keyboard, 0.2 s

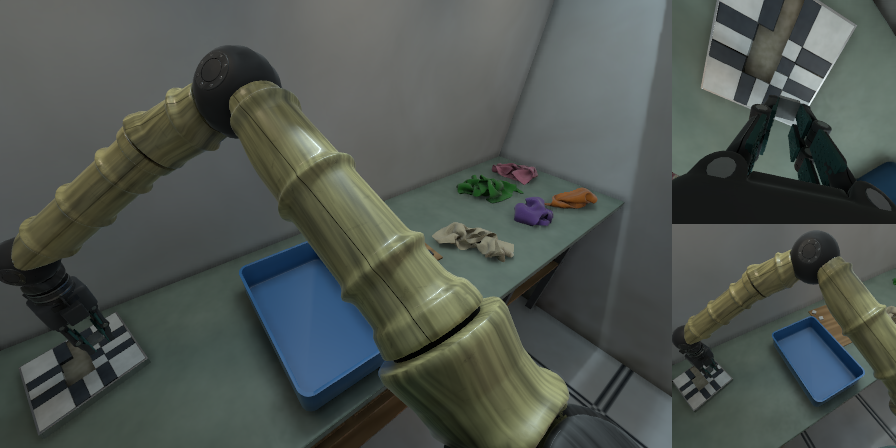R -534 580 364, 0 100 0, 53 0 85, 25. Base. Camera 707, 0 60 80, 100 0 0

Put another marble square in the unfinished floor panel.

> a32 f21 s25 e3 x6
